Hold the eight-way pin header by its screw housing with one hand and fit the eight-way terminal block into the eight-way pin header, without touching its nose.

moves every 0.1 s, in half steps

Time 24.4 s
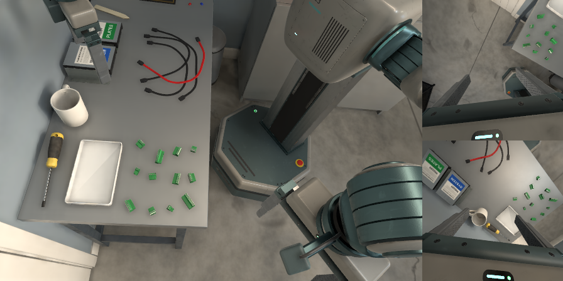C562 R450634366500600500557500418128e480578446 L554626264500600500443500582128e638574273

R501498504500500500496 L501498504500500500497
R506504500501502497500 L498504507499500503500
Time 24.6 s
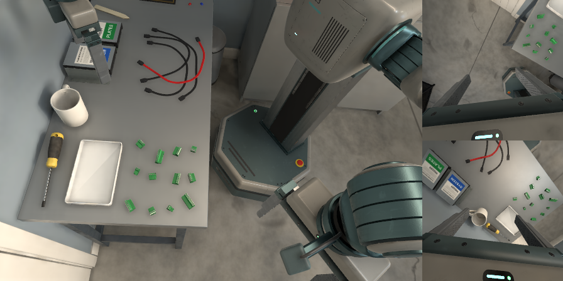C562 R450634366500600500557500418124e480578446 L554626264500600500443500582125e638574273

R511514494503506497486 L491514512496500506489
R524536483506514492500 L479534524491500512500
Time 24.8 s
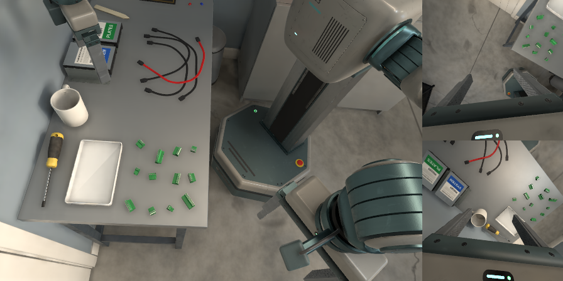C562 R451635366501600501556500417114e480579445 L553628265498600499443500582116e638574272

R537556472508524487488 L465556538487500517490
R552578461509532482500 L452576551483500523500
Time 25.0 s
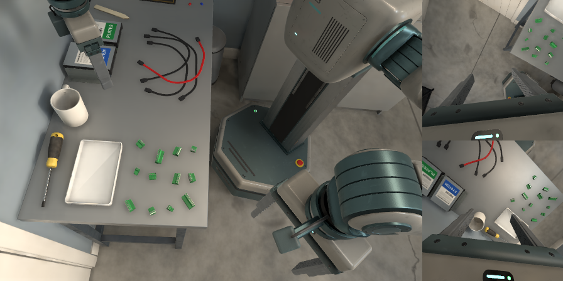C562 R454640363506600503550500413102e480581442 L550633268493600495442500582106e639576272

R559592452509538478488 L442588558480498528489e500528489
R566598447510542475500 L438596564479498531500e492528490
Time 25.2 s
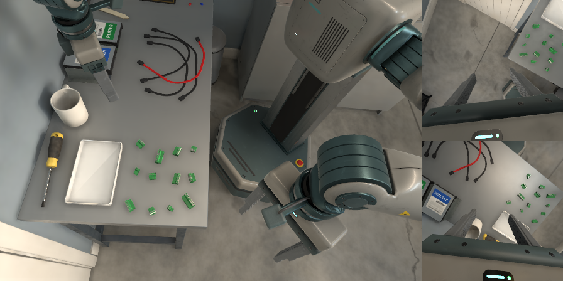C562 R459648358512599505539500408090e480585437 L545641272486598488442501581095e639578271

R567600445510544473488 L436598565480500533490e482528491
R569602444507542472500 L437598567480500533500
